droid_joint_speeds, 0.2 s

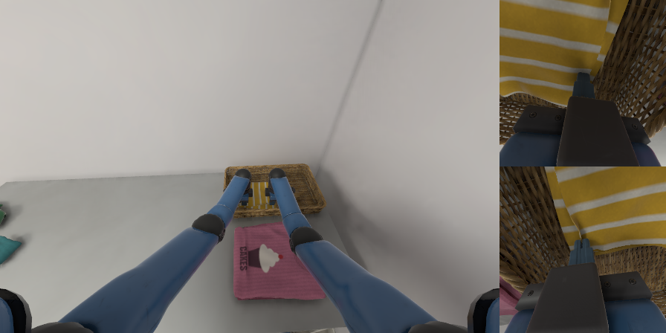R joints -9 40 53 0 -89 -82, 668 -124 832, 7 1 -100, 100 1 7, 2. L joints -18 48 36 -1 -81 -71, 669 31 824, 5 0 -100, -100 -1 -5, 0. Torso joints 667. Base. Head 0 42. Camera 114 0 1600, 74 0 -67, 0 -100 0

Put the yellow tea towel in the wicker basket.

[0.00, 0.02, -0.07, 0.01, 0.01, 0.00, 0.87, 0.00, -0.05, 0.15, 0.00, -0.10, 0.00, 1.00, 0.000, 0.000, 0.000, 0.00, 0.00, 0.00]
